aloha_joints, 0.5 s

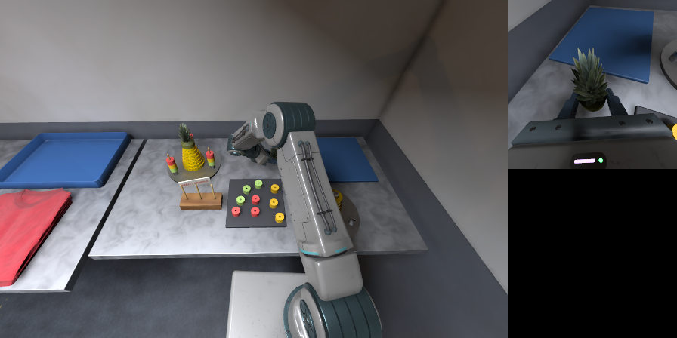R joints -14 56 16 87 -75 68 -43, 664 88 54, 35 -69 -64, -89 -45 0, 50. Torso joints 506. Base. Camera 2 153 715, 67 3 -75, 4 -100 0
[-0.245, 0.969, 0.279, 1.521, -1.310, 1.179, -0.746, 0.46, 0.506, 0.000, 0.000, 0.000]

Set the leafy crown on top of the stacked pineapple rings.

[-0.149, 0.739, 0.293, 1.816, -1.182, 1.231, -0.620, 0.39, 0.505, 0.000, 0.000, 0.000]
